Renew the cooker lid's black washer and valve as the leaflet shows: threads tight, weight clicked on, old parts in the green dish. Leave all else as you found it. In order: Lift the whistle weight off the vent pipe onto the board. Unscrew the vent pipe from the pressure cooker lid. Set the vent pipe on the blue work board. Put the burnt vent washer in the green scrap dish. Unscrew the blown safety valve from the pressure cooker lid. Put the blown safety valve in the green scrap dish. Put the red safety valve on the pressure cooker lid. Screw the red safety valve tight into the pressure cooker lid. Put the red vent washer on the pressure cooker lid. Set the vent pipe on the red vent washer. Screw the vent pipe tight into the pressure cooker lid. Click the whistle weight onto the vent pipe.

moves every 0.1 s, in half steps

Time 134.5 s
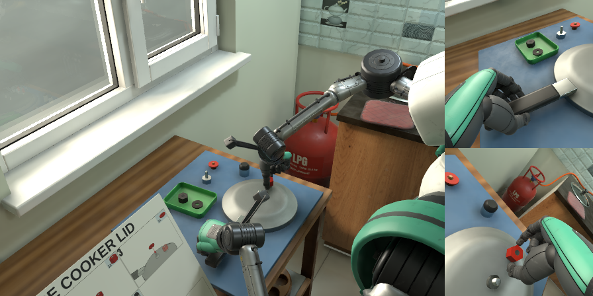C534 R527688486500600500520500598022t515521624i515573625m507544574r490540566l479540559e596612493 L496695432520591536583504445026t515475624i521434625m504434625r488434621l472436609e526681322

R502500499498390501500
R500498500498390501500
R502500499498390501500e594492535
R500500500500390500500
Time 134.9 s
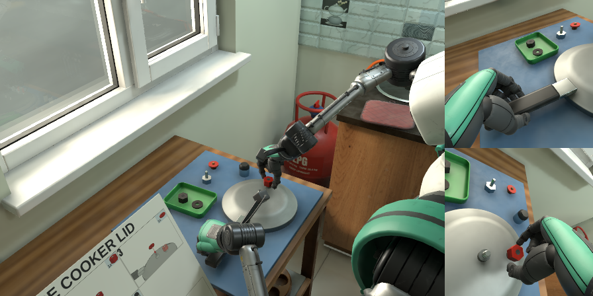C534 R527688486500600500444500583022t515521624i515573625m507544574r490540566l479539560e613608500 L496695432519591536583504445026t515475624i521434625m504434625r488434621l472436609e526681322

R500500500500388500500e585502522
R501500502498392501500e567494514
R501498502496410502500
R499498503496426502500
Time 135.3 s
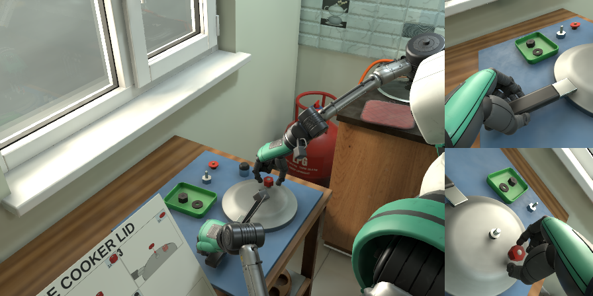C534 R527688486501600501402500522022t515521624i515573625m507544574r490540566l479539560e626607503 L496695432519591536583504445026t515475624i521434625m504434625r488434621l472436609e526681322

R499500503498434501500
R497498504498436501500e514534508
R496498502498436501500e509568513
R498500501498434501500e504582511
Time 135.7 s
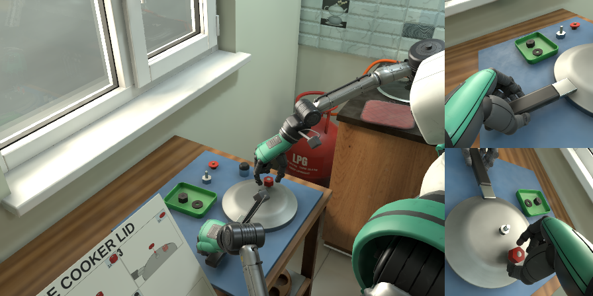C534 R527688486500600501403500476022t515521624i515573625m507544574r490540566l479539560e629614505 L496695432519591536583504445026t515475624i521434625m504434625r488434621l472436609e526681322

R498498501498424501500e489584506
R498496501500410500500
R500502500500398500500
R498500501498392501500
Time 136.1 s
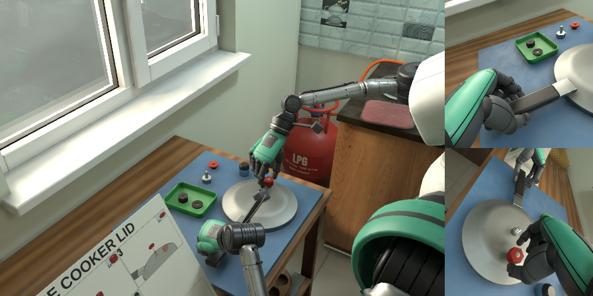C534 R527688486500600501428501430022t515521624i515573625m507544574r490540566l479539560e622628505 L496695432519591536583504445026t515475624i521434625m504434625r488434622l472436609e526682322

R498500501500388500500
R498500501500388500500
R497500499501388497500t500503500i500496500e387500448
R498500501502388499500t500509500i500491500
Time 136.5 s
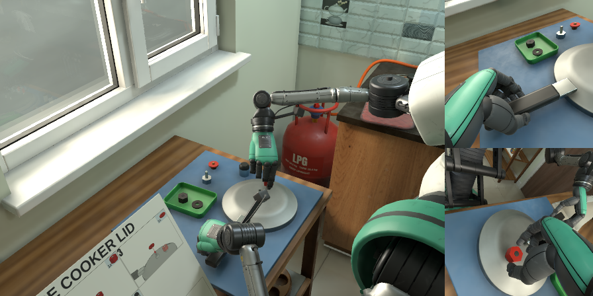C534 R527688486499600499509499400021t515522624i515572625m507544574r490540566l479539560e601631497 L496695432519591536583504445026t515475624i521434625m504434625r488434621l472436609e526681322

R498498501504404498500t500501500i500499500
R500498500504446498500t500507499i501493499m500500498r500500499l500500499
R498498501504498498500t501513497i502488497m500500497r500500497l501500497
R502500504504554498500t502520495i503482495e540494528
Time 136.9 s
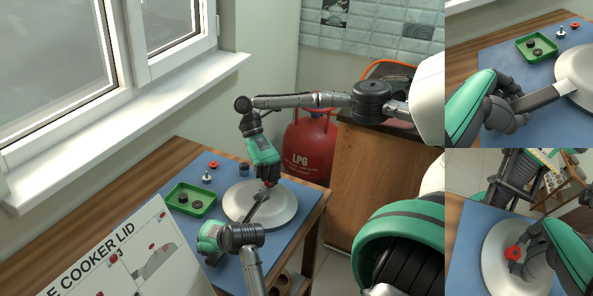C534 R527688486499600499547499412011t515528624i516565625m507544573r490540565l479539559e591631490 L496695432520591536583504445026t515475624i521434625m504434625r488434622l472436609e526681322

R501500502504592498500m500500497r500500497l501501497
R503500501502610499500t502518495i502483495m500500497r500500497l501501497
R502500499500614500500m500500497e610496551
R502500499501612502500t504519494m500500497r500500497l500500498
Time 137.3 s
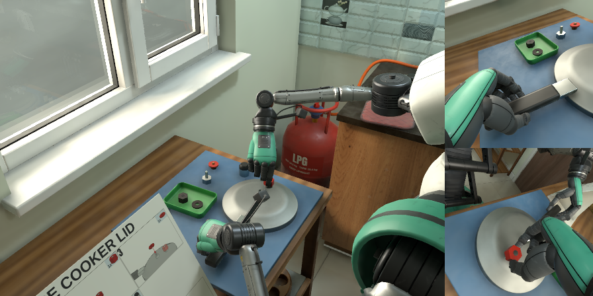C534 R527688487500600501478501403010t513528624i516563625m507544569r490540561l479540555e609631501 L496695432519591536583504445026t515475624i521434625m504434625r488434622l472436609e526681322

R502500499501612502500m500500497r500501497l500500498
R503500496499610503500e588474520
R503500496499604503500t505520494m500500497r500501497l500501498e570456512
R502500495501592502500
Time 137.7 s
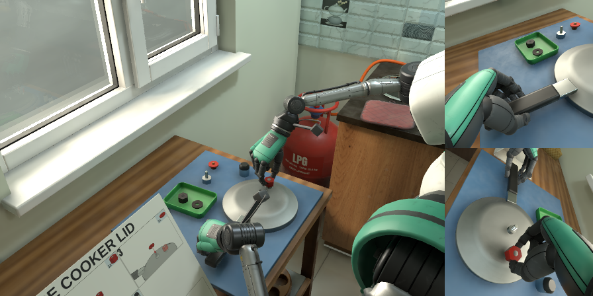C534 R527688487500600501416501446010t513528624i516563625m507544566r490541558l479540553e627625505 L496695432519591536583504445026t515475624i521434625m504434625r488434622l472436609e526681322

R500502496500580500500
R500502496498574501500t506520494i502485495m500501498r499501499l500501499e508458498
R500502496501574502500
R499500494503574501500
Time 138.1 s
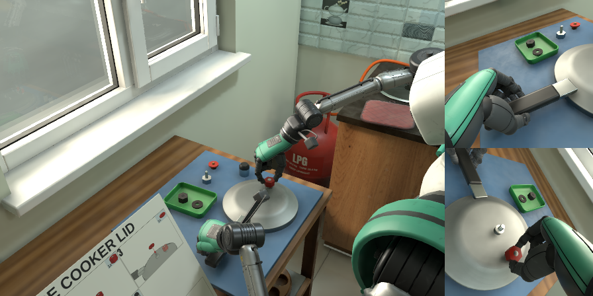C534 R527688487500600500400500499011t513528624i515563625m507545563r490542556l478541551e630617505 L496695432519591536583504445026t515475624i521434625m504434625r488434622l472436609e526681322

R499502494500580500500e476492497
R497500495501592502500
R497500495503604501500e432498489
R495500496503610501500
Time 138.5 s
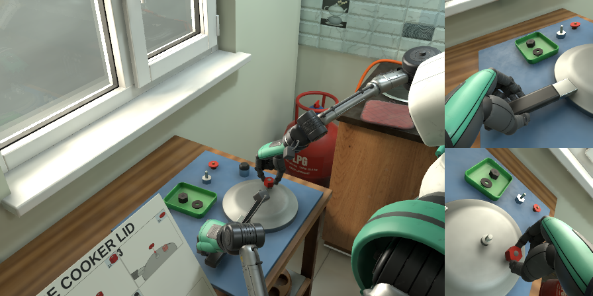C534 R527688487500600499419501559011t513528624i515563625m507545563r490542556l478542551e623616504 L496695432519591536583504445026t515475624i521434625m504434625r488434622l472436609e526682322

R495500496503612501500e401500474
R495500496503612501500
R494500497502612499500t508519494r500501499e398512460
R494500497502612499500
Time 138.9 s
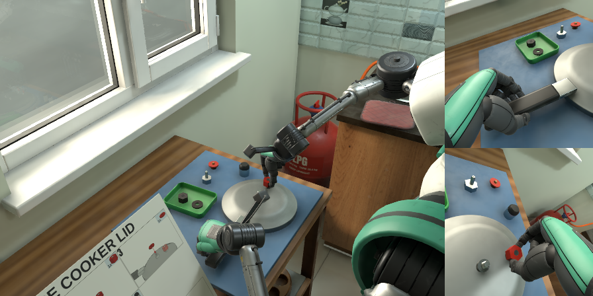C534 R527688487500600499487501599010t514529624i515564625m507545563r490542556l478542551e604618498 L496695431519591536583504445026t515475624i521434625m504434625r488434622l472436609e526681322

R496500497502612499500e415514453 Li499517495r500503499l501503499
R498502496502610499500e420486446
R497500499502598499500t502511497i502488497e432470446
R498498501502560499500t499503499i500497499
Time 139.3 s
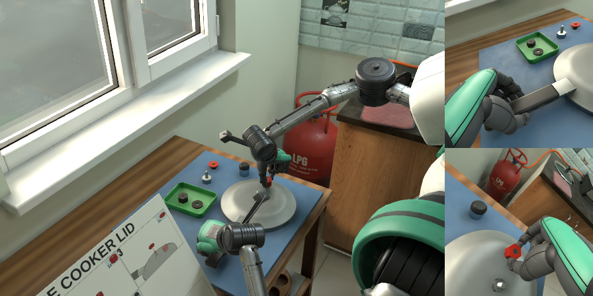C534 R527688486500600499559501581010t518529624i515565625m507545563r490543556l478542551e589616488 L496695431519591536583504445026t515475624i520433626m504434625r487435621l472437609e526681322

Rt498499500i500501500
R499500503t499499500i500501500
Rt499498500i500502500
Rt500498500i500502500
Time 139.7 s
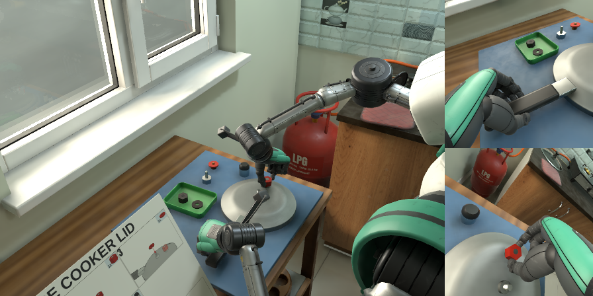C534 R527688486500600500566500575013t516528624i515567625m507545563r490543556l478542551e587616487 L496695432519591536583504445026t515475624i520433626m504434625r487435621l472437609e526681322

Rt499494500i500506500m500499503r500499502l500499501
Ri500505500m500499507r500498506l501497503
Rm500498507r500498506l501498505
Rm499500506r500498504
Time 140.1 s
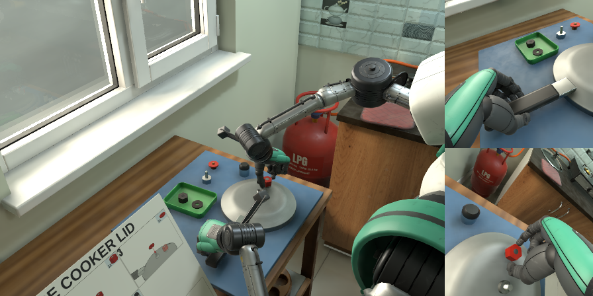C534 R527688486500600500566500575021t516522624i515573625m507543569r490541560l479539554e587616487 L496695432520591536583504445026t515475624i520433626m504434625r487435621l472437609e526681322

Rm499500505r500500504l500500502
Rr500500504l500500502
Rt499499501
Rr500500502
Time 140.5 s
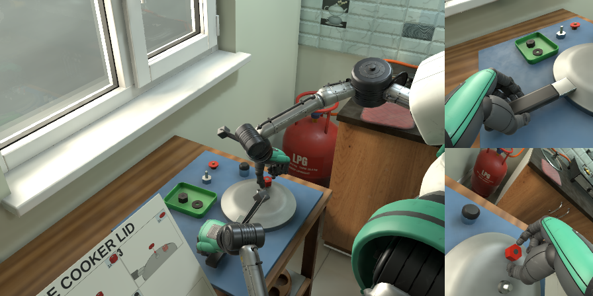C534 R527688486500600500566500575022t515521624i515574625m506543573r490540565l478539557e587616487 L496695432520591536583504445026t515475624i520433626m504434625r487435621l472437609e526681322

Rl501500502
R501500502500488500500
R501500502500448500500e522478515
R501500502500410500500l500500501 Lt499469489m501509497l500501500
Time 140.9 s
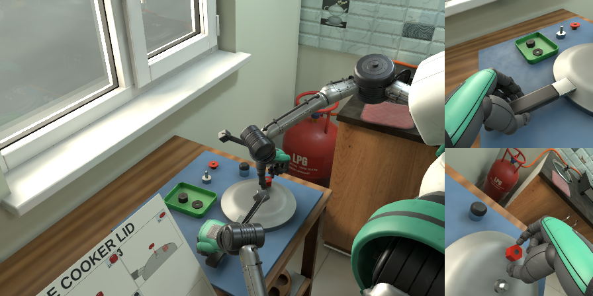C534 R527688487500600500546500589022t515521625i515574625m506543573r490540566l479539559e589614488 L496695432520591536583504445026t515475624i520434626m504434625r487435621l472437609e526681322

R502498499500392500500e560462535
R502498499498388501500
R502500499498388501500e580472538
R502502499500390500500
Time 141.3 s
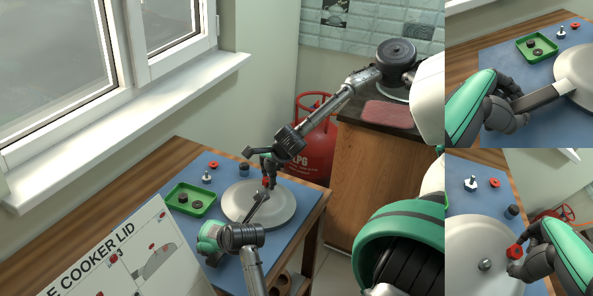C534 R527688486500600500468500595022t515521625i515574625m506543573r490540566l479539559e603608496 L496695432519591536583504445026t515475624i520433626m504434625r487435621l472436609e526681322

R500500500500390500500
R500498500498390501500e592500530
R500500500496390502500m500500501
R500498500496394502500e563492511 Le500498500
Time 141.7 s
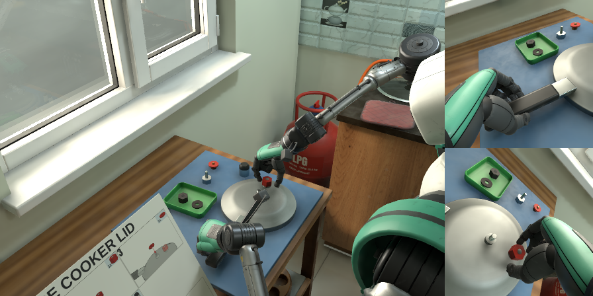C534 R527688486501600500410501544022t515521625i515574625m506543574r490540566l479539559e621607502 L496695432519591536583504445026t515475624i520433626m504434625r487435621l472436609e526681322

R501500502498412501500
R497498504498428501500e518488499
R497498504498436501500
R497496504499438503500e517540511
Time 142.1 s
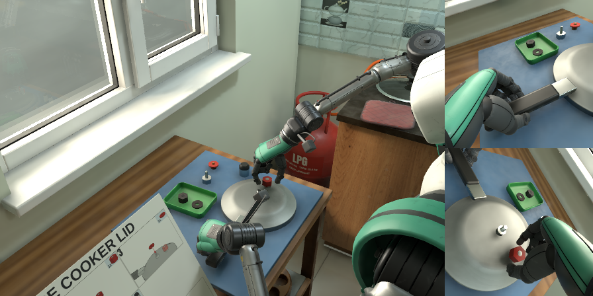C534 R526688486500600501400501492022t515521625i515574625m506543574r490540566l479539559e626605503 L496695432519591536583504445026t515475624i520433626m504434625r487435621l472436609e526681322

R499500503498438501500e516574516
R499502503497436499500
R496498502498428501500
R500500500498416501500
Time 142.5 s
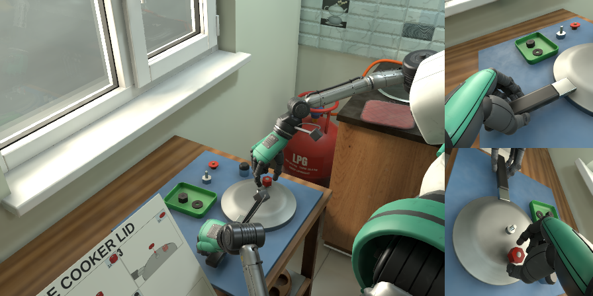C534 R526688487500600500415501447022t515521625i515574625m506543574r490540566l479539559e626619505 L496695432519591536583504445026t515475624i520433626m504434625r487435621l472436609e526681322

R500500500498406501500
R498500501498398501500e423532485
R497500499500392500500
R497498499500388500500
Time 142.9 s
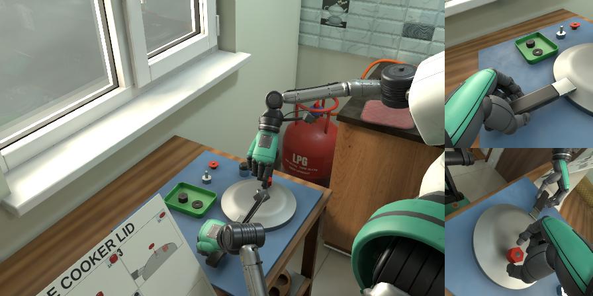C534 R526688487499600500473500404022t515521625i515574625m506543574r490540566l479539559e612626502 L496695432519591536583504445026t515475624i520433626m504434625r487435621l472436609e526681322

R498498501500388500500e391508450
R500500500502388499500
R498500501504388498500
R498500501504388498500e410496431
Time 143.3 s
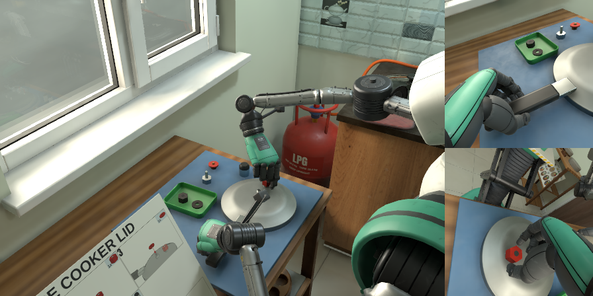C534 R526688487499600499551499414022t515521625i515574625m506543574r490540566l479539559e591628491 L496695432519591536583504445026t515475624i520433626m504434625r487435621l472436609e526681322

R498498501504388498500t500504500i500497500
R499496503504388498500t500506500i500492500
R499498503504396498500t500506499i500488500e467484465
R499498503504432498500t500506500i500495500 Lt499469488r499502500l501502499
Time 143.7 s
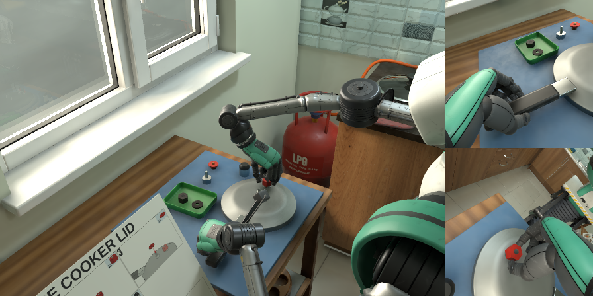C534 R526688486500600498596500471013t515526624i515567626m506543574r490540566l479539559e581627481 L496695432519591536583504445026t515475624i520433626m504434625r487435621l472436609e526681322

R501498502504480500500t500505500i500499500
R499500503504538500500
R499500503503582501500t501505498i501490498m500500499
R501500502502604499500t502512496i502482495m500500497r500500497l501500498e532510533
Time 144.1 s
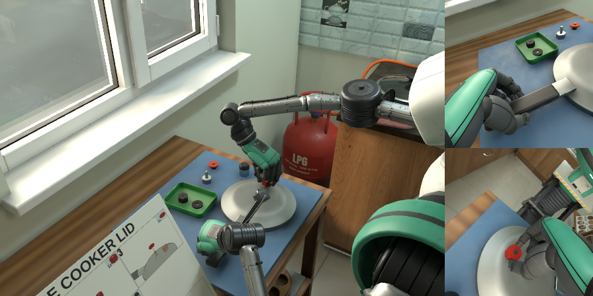C534 R526688487499600500586500449011t514529625i515567626m506543574r490540566l479539560e581627482 L496695432520591536583504445026t515475624i520433626m504434625r486435622l472436609e526681322

R501500502500610500500t503518493i504476492
R501498502500610500500t503519494i503479493m500500497r500500497l501500497 Lt498469488r501503499l500501500
R502498504500610500500t503520494i503480493m500500497r500500497l501500497e588498566
R503498501501610502500m500500497
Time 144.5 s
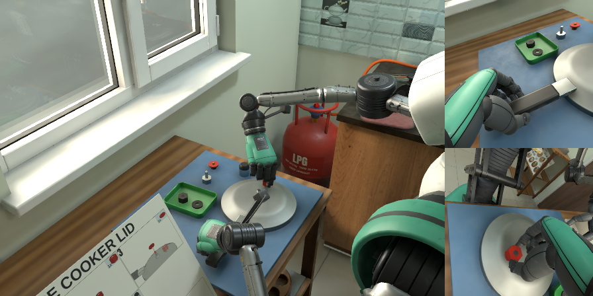C534 R526688487501600500516500401010t514528624i515564625m506543570r490540562l479539556e594628493 L496695432520591536583504445026t515475624i520433626m504434625r487435622l472436609e526681322

R503498501501610502500t504520494m500500497r500500497l500500498e611488558
R503498501501610502500m500500497r500500497l500500498
R502498499501610502500e606478535
R504500498499608503500m500500497r500501497l500501498
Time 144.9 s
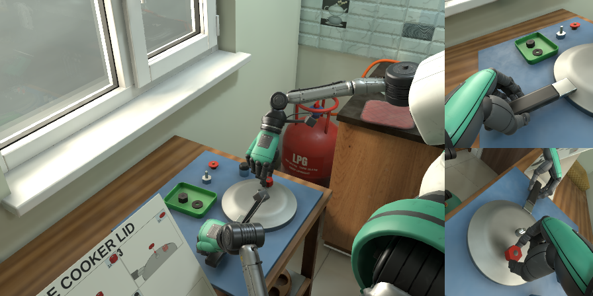C534 R526688487501600501441501419010t514528624i515563625m506543566r490540559l479539554e615625503 L496695432520591536583504445026t515475624i520433626m504434625r487435622l472436609e526681322

R503498496499604503500e577458515
R503500496501592502500e549446505
R502500495501578502500m500501498r500501499l500501499
R502500495501570502500e515440494
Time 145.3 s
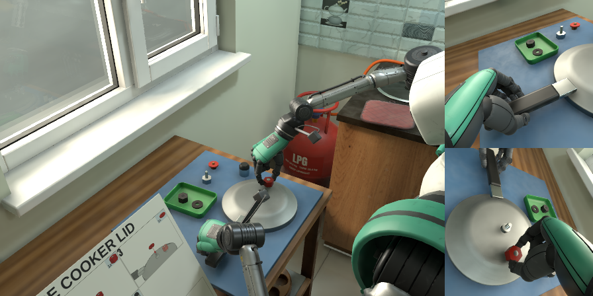C534 R526688487501600500405501469011t514527624i515563625m506544564r490541557l478541552e627616505 L496695432520591536583504445026t515475624i520434626m504434625r487435622l472436609e526681322

R502500495501566502500e505452493
R502500495500566500500t505521494i503482494m500501499r499501499l500501499e504488498
R499500494500566500500e502518504
R498498496501554502500e498534505
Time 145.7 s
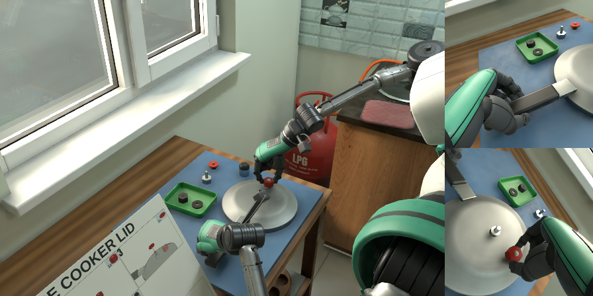C534 R526688487501600499401501511011t513527624i515563625m506545563r490542556l478542551e628613505 L496695432519591536583504445026t514475624i520434626m504434625r487434622l472436609e526681322

R495498496502528504500
R497498495501508502500
R497498495
Rt507521494r500501500
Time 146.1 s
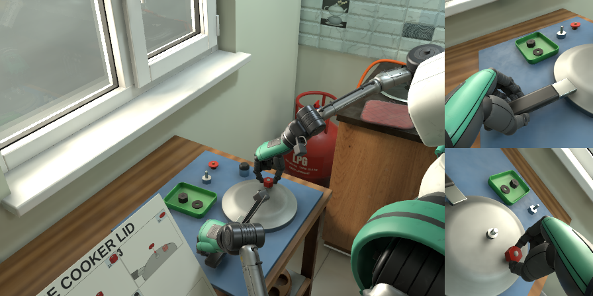C534 R526688487500600499403500524012t513527624i515562625m506545562r490542556l478542551e628615505 L496695432519591536583504445026t514475624i520434626m504434625r487435622l472436609e526682322

R497498495503504501500t507529490i504477491
R500498496501516502500t508530489i505475490
R500498496500524500500
R502498495500528500500
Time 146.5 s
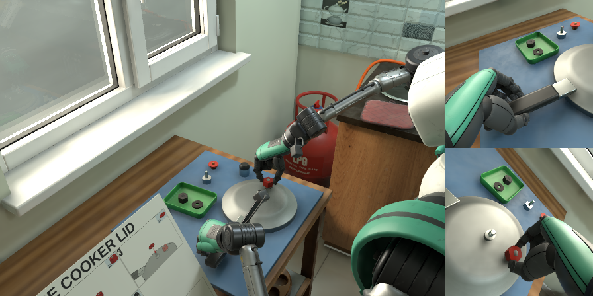C534 R527688488500600500407500536011t514528624i515563625m506545562r490543556l478542551e627616505 L496695431519591536583504445026t514475624i520434626m504434625r487435622l472436609e526682322

R501498493502528499500
R502498495501528502500
R502498495501530502500t506528490
R499498494500534500500e475496496
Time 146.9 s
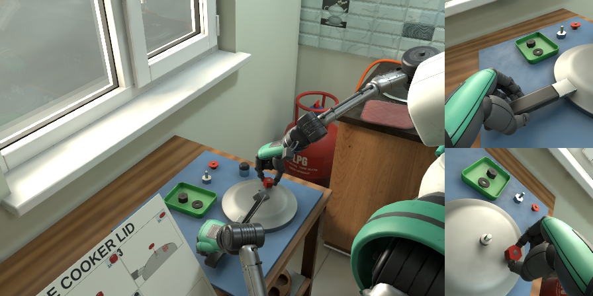C534 R527688488499600500417500556011t515528624i515563625m506545562r490543556l478542551e625616505 L496695432519591536583504445026t514475624i520434626m504434625r487435622l472436609e526682322

R499498494502536499500t505526490i504476490 Lt500469489i501517495
R497498495502538499500
R497500495500540500500t505525491i504477491e460496490
R497498495500540500500t505526491i504476491
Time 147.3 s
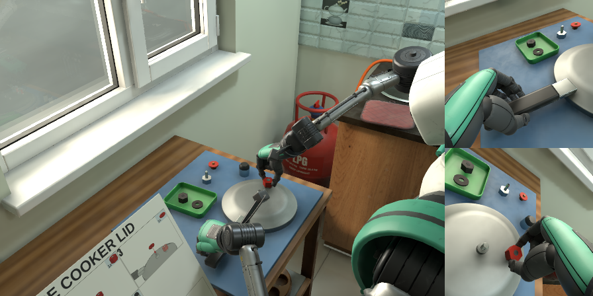C534 R527689487500600500436500577011t514528624i515563625m506545562r490543556l478542551e618616503 L496695431519591536583504445026t514475624i522434626m504434625r487435622l472436609e526681322

R498498496500540500500t506527490i504475490
R498498496500540500500
R498498496502540499500t507525491i504476491
R498498496502540499500
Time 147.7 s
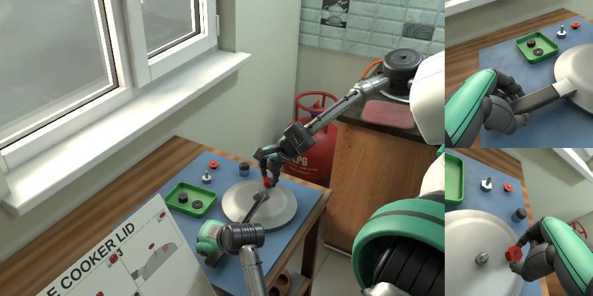C534 R527689487500600500460500592011t512528624i515564626m506545562r490543556l478542551e611616501 L496695431519591536584504445026t514475624i522434626m504434625r487435622l472436609e526681322

R498498496500534500500e466498487
R498498496500524500500t510525492i504477492
R499498498502518499500
R499498498502514499500t512524492i504478492 Lt501469489
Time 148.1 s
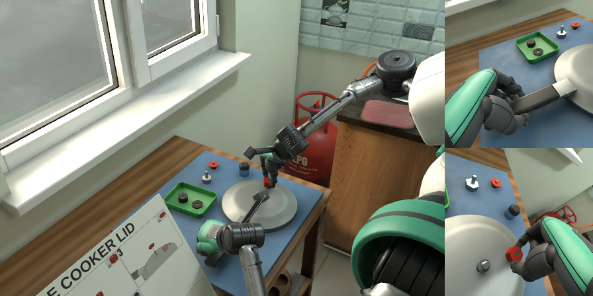C534 R527689487500600500477500597011t510528624i515564626m506545562r490543556l478542551e606616499 L496695432519591536583504445026t514475624i522434626m504434625r487435622l472436609e526681322

R499498498500514500500t512523492i503479492
R497498499500514500500t513522493i503480493
R497498499500514500500i503481493
R498498496501514502500i503480493
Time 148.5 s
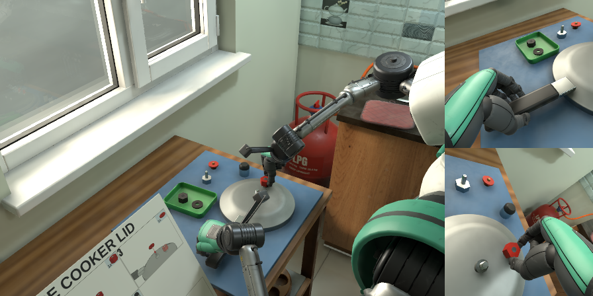C534 R527689487500600500487500599005t517534623i515563625m506545562r490543556l478542551e604617498 L496695431519591536584504445026t515475624i522433626m504434625r487435621l472437609e526681322

R497498495501512502500t506517494i503479492
R497498495500512500500t504517494i504478492
R495498496500512500500i504477491
R495496496500512500500t505519493i504476491
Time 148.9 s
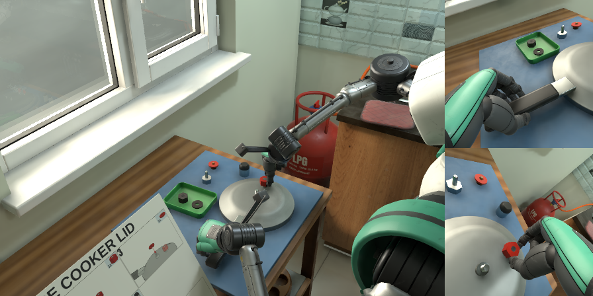C534 R527689487500600500496500600005t516534623i515563625m506545562r490543556l478542551e602618497 L496695431519591536584504445026t515475624i522433626m504434625r487435621l472437609e526681322

R495496496500518500500t505518493i504477491
R497498495500528500500t506517494i504479492
R498498496501536502500t506515495i503480493e473504485
R496498497501538502500t507514495i503481494
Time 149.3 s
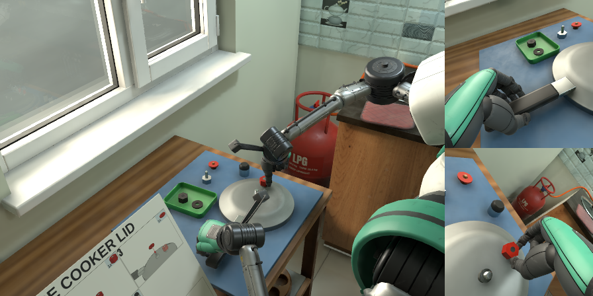C534 R528689487500600500517500598003t516535623i515561625m506545562r490543556l478542551e598619495 L496695431519591536584504445026t516475624i522433626m504434625r487435621l472437609e526681322

R495496496500534500500i503483494
R498498496500526500500t498505498i501492497
R497498499500518500500t496500500i500496499
R498498501500512500500t496498501i500499500
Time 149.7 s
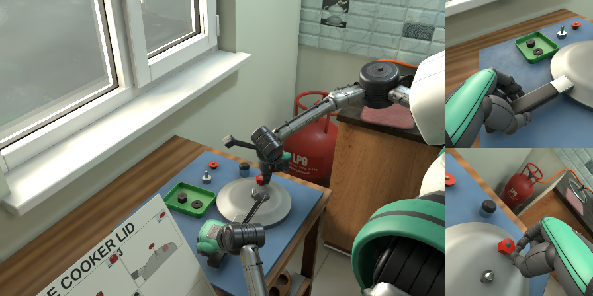C534 R527688487500600500535500594000t518541621i517553623m506545562r490543556l478542551e595621493 L496695432519591536584504446026t517475624i522433626m504435625r487436621l472437609e526681322

R500498500500512500500t497491503i499509502m500498509r500498507l501498507
R500500500500512500500i499510502l501498506e489492492
R500500500500512500500i498511502m500499507
R500498500500508500500i499503501m500500503l500500502 Lt497469489i499518494
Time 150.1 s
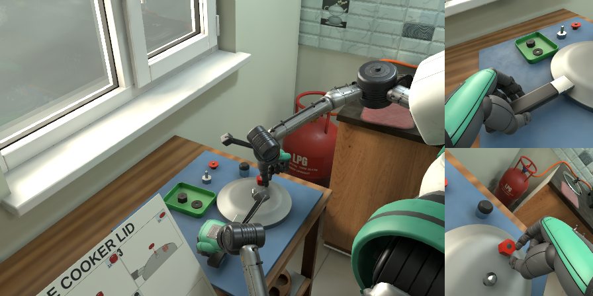C534 R527688487500600500542500591005t515533624i515563625m506543571r490541563l479540557e593620492 L496695432519591537584504445026t517475624i522433626m504435625r487436621l472437609e526681322

Rm500500502r500500502l500500502
Ri500498500m500500502
Rt500496501i500503500m500500502r500500502 L500498500500500500500
Rt500490501i500509500m500501502l501500501
Rt500488500i500511500r500499501
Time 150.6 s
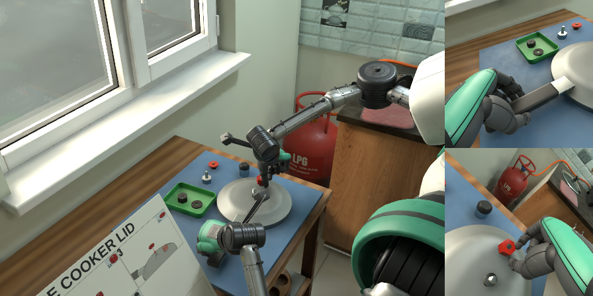C534 R527688487500600500543500590010t515529625i515566626m507543574r490541565l478540559e593620492 L496695432519591537584504446026t517475624i522433626m504435625r487436621l472437609e526681322

hold
hold
hold
Lt496469488
hold
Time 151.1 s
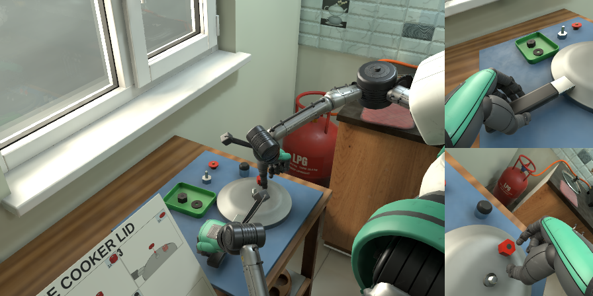C534 R527688487500600500543500590024t515520624i515574626m507544574r490540566l479540559e593620492 L496695432519591537584504446026t516475624i522433626m504435625r487436621l472437609e526681322

R500498500500498500500
R495498503500492500500 L502500499
R489500506500486500500
R484500509500480500500
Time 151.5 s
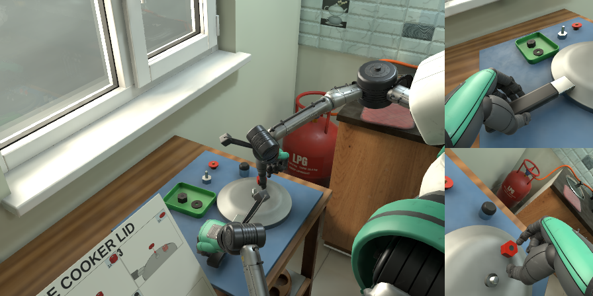C534 R525688488500600500536500593024t515520624i515574626m507544574r490540566l479540559e593620492 L496695432519591537584504446026t516475624i522433626m504435625r487436621l472437609e526681322

R482498510500478500500
R484498509501480502500
R488498507501476502500
R493498504500454500500
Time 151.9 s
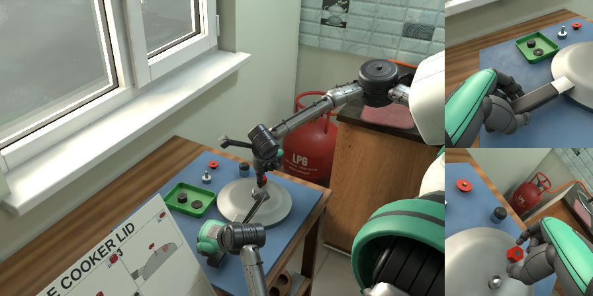C534 R522688490500600500519500598024t515520624i515574626m507544574r490540566l479540559e594619492 L496695432519591537584504446026t516475624i522433626m504435625r487436621l472437609e526681322

R498498501500430500500e547480527
R503500501498420501500
R504500498498418501500
R504500498500416500500e568488529
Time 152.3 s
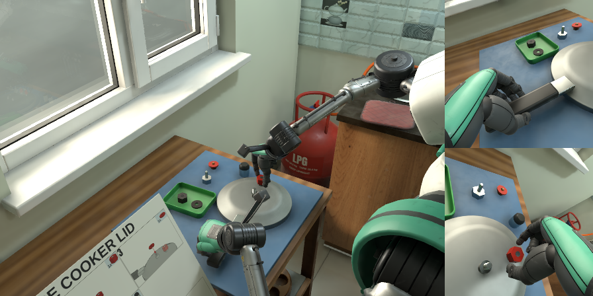C534 R522688490501600500463500593024t515520624i515574626m507544574r490540566l479540559e605616498 L496695432519591537584504446026t516475624i522433626m504435625r487436621l472437609e526681322

R502498499500424500500
R502498499499454503500
R500500500499482503500 Lt495469489i498519494r501502500
R499500498
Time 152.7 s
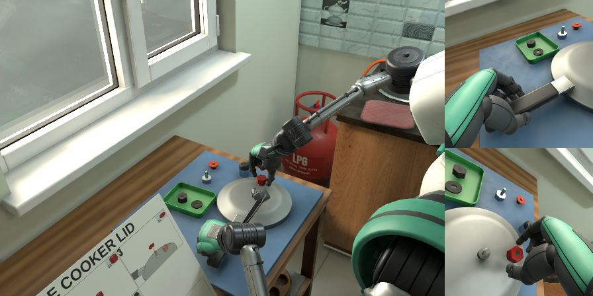C534 R522688490500600500437500578024t515520624i515574626m507544574r490540566l479540559e613615502 L496695432519591537584504446026t516475624i521433626m504434625r487436622l472437609e526681322

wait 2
Ri500499500
R502498499t500503500i500496500
R504500498t501508499i501491498m500500498r500501498l500500499 Lt495469488r500503499
R501500497500502500500t500504500i500495500m499500500r500500501l500499500
